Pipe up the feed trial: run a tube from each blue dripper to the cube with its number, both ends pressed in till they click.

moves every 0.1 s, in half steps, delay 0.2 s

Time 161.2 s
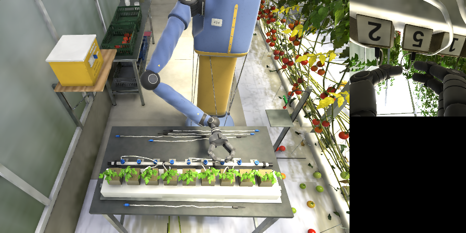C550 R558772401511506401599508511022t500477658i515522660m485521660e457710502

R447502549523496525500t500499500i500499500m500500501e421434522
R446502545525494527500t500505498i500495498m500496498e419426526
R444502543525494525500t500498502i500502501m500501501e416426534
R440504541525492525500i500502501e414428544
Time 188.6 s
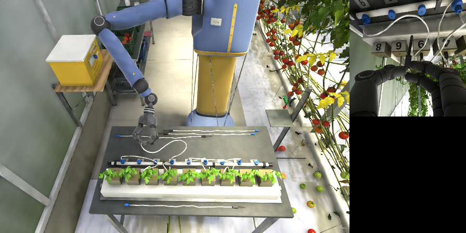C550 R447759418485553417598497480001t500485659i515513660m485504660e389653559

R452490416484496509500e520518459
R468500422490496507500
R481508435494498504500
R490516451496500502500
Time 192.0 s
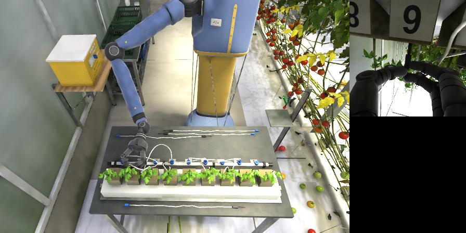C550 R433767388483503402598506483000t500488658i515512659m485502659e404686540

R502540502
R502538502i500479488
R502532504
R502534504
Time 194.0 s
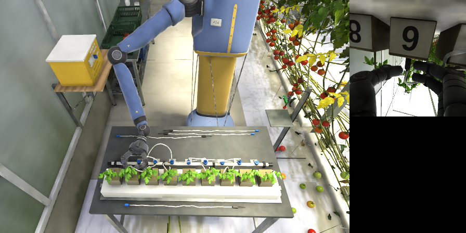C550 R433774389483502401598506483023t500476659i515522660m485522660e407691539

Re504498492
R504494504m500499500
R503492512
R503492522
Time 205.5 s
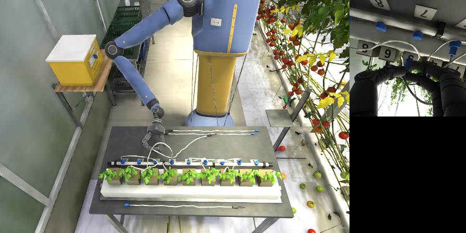C550 R459786424491522403599515494002t500485658i515515661m485505660e398698560

R503526486
R502520494t500505498i500495498m500497498
R502512498t500503499i500496499m500498499
hold
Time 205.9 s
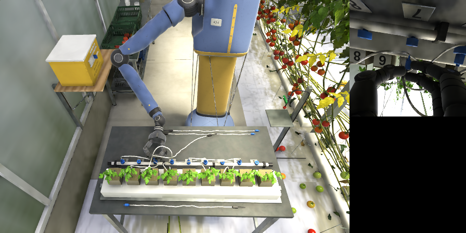C550 R460794417490515402599509492002t500485658i515515661m485505660e404707555

Ri500496498
hold
hold
hold
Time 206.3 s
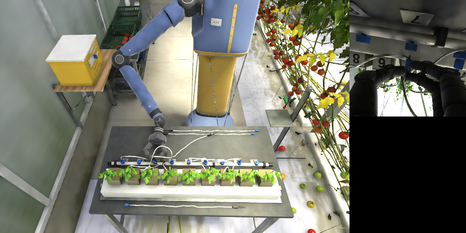C550 R460796416490515402599509492003t500484659i515515661m485505660e405708554

hold
hold
hold
R504504504496500502500e508510492
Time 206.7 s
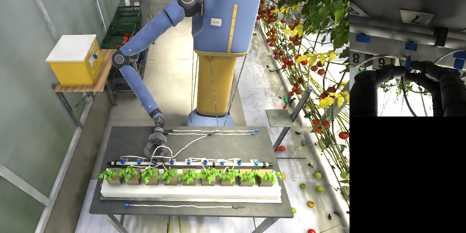C550 R460796416490516402599509492003t500484659i515515661m485505660e405708554

R504510506492500504500e516520491
R504512504t500504498e514518495
R502510504
R502506506
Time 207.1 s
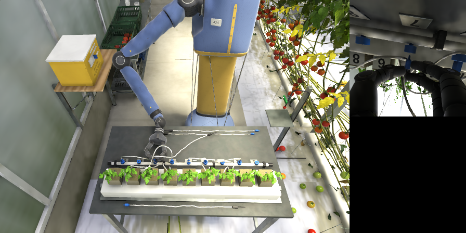C550 R461797417490513401599510492003t500484659i515515661m485505660e407710553

R504504508
Ri500495498m500497498
Rt500505497i500495497
Ri500494497m500496498
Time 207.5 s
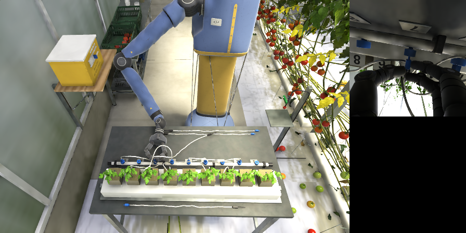C550 R460799417490512401599510491003t500484659i515515661m485505660e408712553

Rt500506497
Rt500507497i500493497m500495498
Rt500508496i500492496m500494497
R504500504500500496500t500515491i500486492m500489493
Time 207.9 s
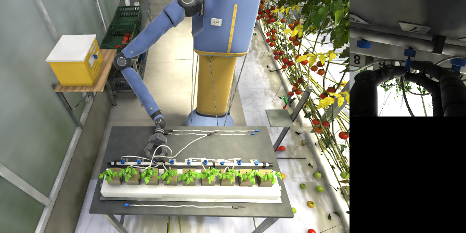C550 R461799417490512401599510491003t500484659i515515661m485505660e408712553

R502500502498502490500t500523484i500479487m500482488
R502506502t500526481i500477485m500480486
R504514504500500496500
R504522504
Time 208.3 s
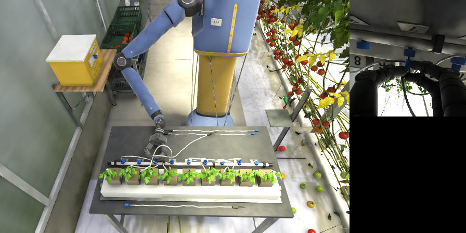C550 R460799417490512401599507491000t500486658i515514661m485503659e408712553

R506530504
R506532504
R506528504i500477486
hold
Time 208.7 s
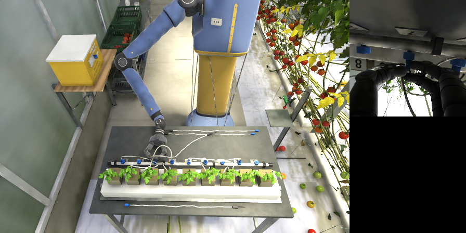C550 R460801417490511401599505490000t500486658i515514660m485502659e409714553

hold
R504514506e502502496
R506500506
R506496504
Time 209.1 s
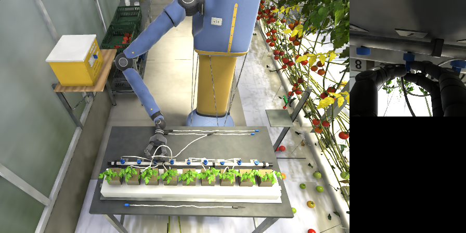C550 R460801417490511401599505490000t500486658i515514660m485502658e409714553

hold
hold
hold
hold
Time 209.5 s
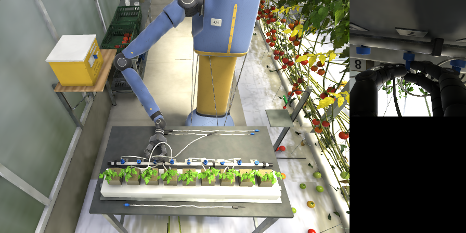C550 R460801417490512401599505491000t500487658i515514660m485502659e408713553

Rt500519486i500482489m500488491
Rt500506495i500495495m500503497
Rt500493501i500506499m500517501
Rt500490502i500508500m500519502
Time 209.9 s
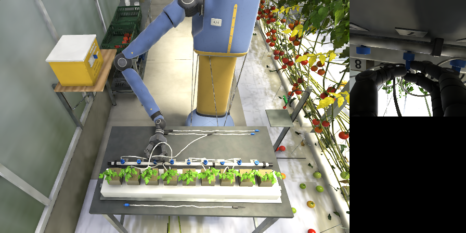C550 R460801417490512401599505490000t500486658i515514660m485502659e409713553

Rt500489502i500508500m500518502
Rt500493500m500509501
Rt500498499i500502500m500502500
R502496502t500501499
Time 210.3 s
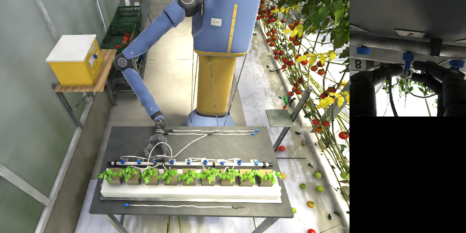C550 R461801418490512401599505491022t500477659i515521660m485522660e409713553

R502494502i500499500
R502492504
R504490510
R505490518
R507488526
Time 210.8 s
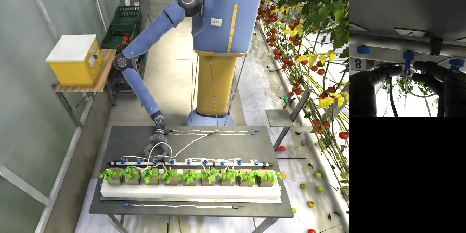C550 R461800418490512401599505491023t500476658i515522660m485522660e408713554

R509484530
R514482539502498496500
R522480545504494490500t500502500i500498500m500498500e477478523
R526480545507492482500t500502499i500498499m500498499e471466525
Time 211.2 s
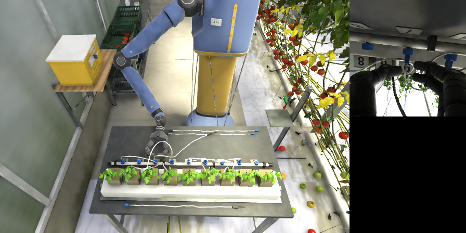C550 R462798423490512401599505490023t500477658i515522660m485522660e406712556

R528482541511490475500t500501500i500499500m500499500
R528484535515488471500t500503499i500497499m500497499
R527486529518488469500t500500501i500499501m500499501
R527486527518490469500t500503499i500497499m500497499
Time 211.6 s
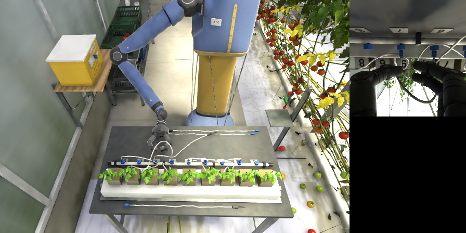C550 R467794432497519402600492495020t500478658i515520659m485520660e400705563

R531488528519492471500t500500501i500500501m500500501
R535488528523492473500e475452519
R537486526525494473500e477450515
R537488526525496473500e481456513
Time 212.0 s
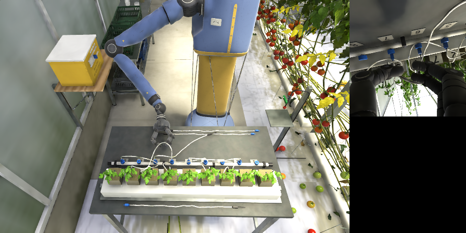C550 R473792439509531405595470499016t500480658i515518659m485518659e394696569

R541490526527498475500
R543490524529500477500
R547488524531502480500
R551488525531504482500
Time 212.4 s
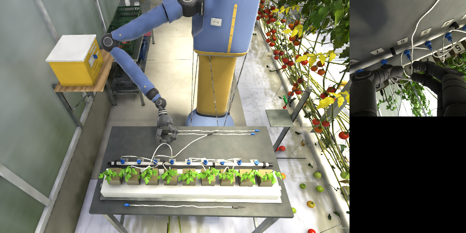C550 R481791445519546413587452494017t500479659i515519660m485519660e390687572

R553490525533508484500
R555490523533510488500e506474462
R557490523533512490500e513476449
R559492523534514492500e519480439
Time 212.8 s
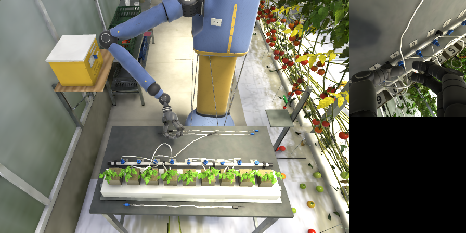C550 R492789451523561424579443478017t500479659i515519660m485519660e389682569

R561494525534516494500e528484427
R563494525532518496500e536484414
R563492523532520498500
R563494523532520502500
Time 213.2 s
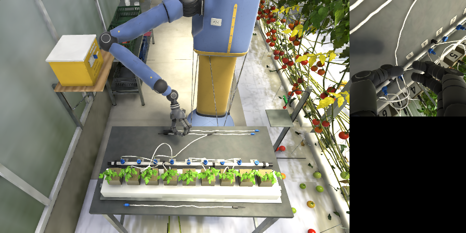C550 R504789457521576439571445456017t500479659i515519660m485519660e393678557

R563496523532520504500
R563496523532522504500
R563496523530524505500e588484384
R565498523530524505500e596482389
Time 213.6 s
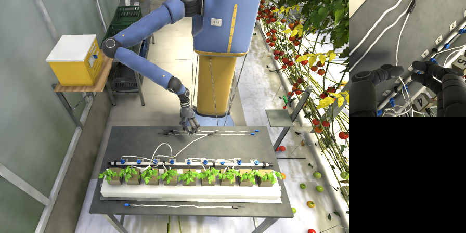C550 R517788463514588455563457435017t500479659i515519660m485519660e405676535

R563500523530524505500
R563504525530524505500e594492413
R563508525530524505500e594472415
R563516525530522503500e590480428
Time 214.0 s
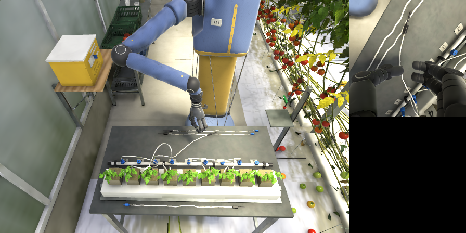C550 R530789468505596473550474418017t500479659i515519660m485519660e424674512

R561526523528522501500e583492442
R549540518522516501500e564498457
R529548511514510501500e541510476
R514546507e518522493
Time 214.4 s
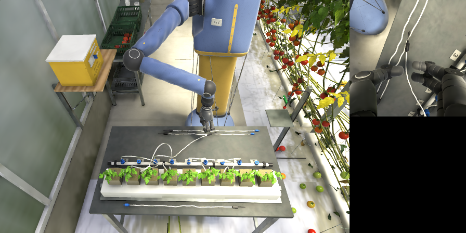C550 R543793474500600494535494407017t500479659i515519660m485519660e443670496

R508538504
R502522504
R502508502
hold
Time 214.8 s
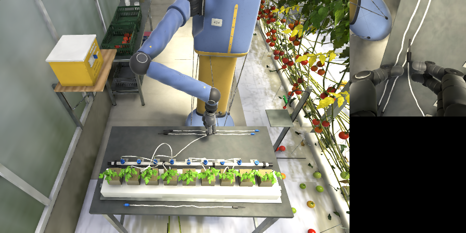C550 R547803476499600500531500405017t500479659i515519660m485519660e450674493

hold
hold
hold
hold
R500516498
